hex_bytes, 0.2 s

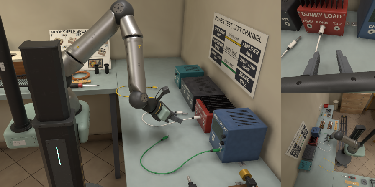R 158 602 905, 75 59 29, 36 -1 -93, 37. Camera 681, 0 47 88, 100 0 0

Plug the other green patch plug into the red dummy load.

6AE8BB6589777EF6EBAAA
